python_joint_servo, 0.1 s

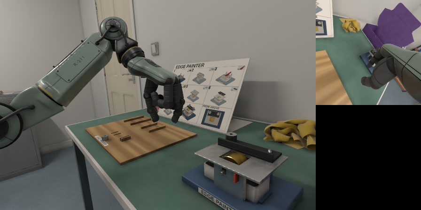R joints 14 31 99 -34 -105 40, 644 -243 124, -3 -4 -100, 33 -94 3, 21, tips 19 28 148, 20 85 150, 8 52 90, -13 48 80. Torso joints 576. Camera 310 -566 251, 68 70 -20, 71 -70 -7
arm.servo_j([0.237, 0.539, 1.725, -0.601, -1.837, 0.695])
arm.gripper.move(0.021)
arm.move_thumb(0.019, 0.028, 0.148)
arm.move_index(0.020, 0.085, 0.150)
arm.move_middle(0.008, 0.052, 0.090)
arm.move_ring(-0.013, 0.048, 0.080)
torso.move(0.576)

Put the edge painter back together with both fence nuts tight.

arm.servo_j([0.177, 0.456, 1.842, -0.565, -1.852, 0.628])
arm.gripper.move(0.022)
arm.move_thumb(0.020, 0.028, 0.149)
arm.move_index(0.019, 0.085, 0.150)
arm.move_ring(-0.013, 0.048, 0.079)
